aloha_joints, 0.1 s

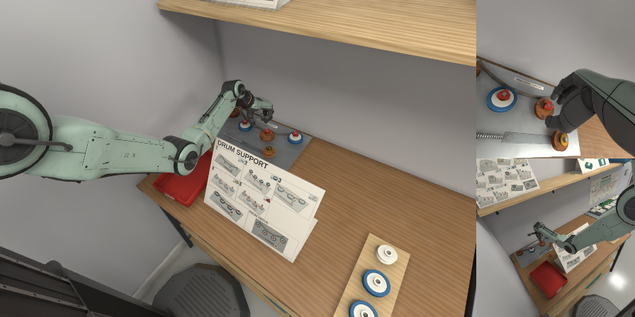R joints -11 32 64 -19 -65 32, 781 98 141, -1 0 -100, 95 -31 0, 40, tips 19 27 149, 31 86 150, 8 86 150, -13 48 80. Torso joints 821. Base. Camera 123 -403 855, 45 47 -76, 62 -77 -10
[-0.199, 0.559, 1.121, -0.333, -1.127, 0.566, 0.35, 0.019, 0.027, 0.149, 0.031, 0.086, 0.150, 0.008, 0.086, 0.150, -0.013, 0.048, 0.080, 0.821, 0.000, 0.000, 0.000]

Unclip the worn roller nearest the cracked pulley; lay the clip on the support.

[-0.152, 0.576, 1.089, -0.219, -1.050, 0.373, 0.35, 0.019, 0.026, 0.149, 0.031, 0.086, 0.150, 0.008, 0.086, 0.150, -0.013, 0.049, 0.080, 0.821, 0.000, 0.000, 0.000]
